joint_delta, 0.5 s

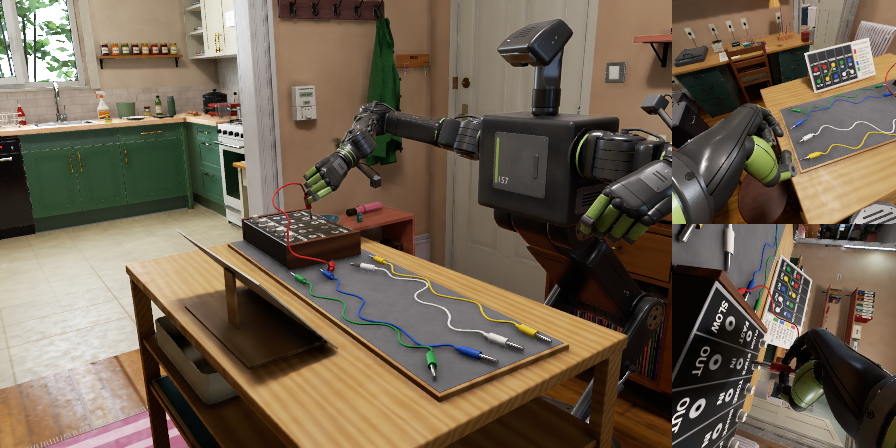R joints 112 65 -113 120 39 -39 3, 557 -245 148, 75 -34 -57, 44 90 4, 2, tips 15 34 107, 18 57 108, 7 45 63, -10 43 56, -22 42 51. L joints 93 97 -73 100 116 -67 15, 407 433 202, 4 -51 -86, -100 -3 -3, 12, tips 17 -28 106, 17 -67 108, 7 -44 74, -10 -40 66, -22 -39 59. Torso joints 336. Base. Camera 1120 924 450, -47 -84 -27, -87 49 -3

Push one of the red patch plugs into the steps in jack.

R482515486494444529483498t501504498i501493496m500500500r500500500l500500500 L499501499501500501500501t500500500i500500500m500500499r500500500l500500499 T501 B500500500
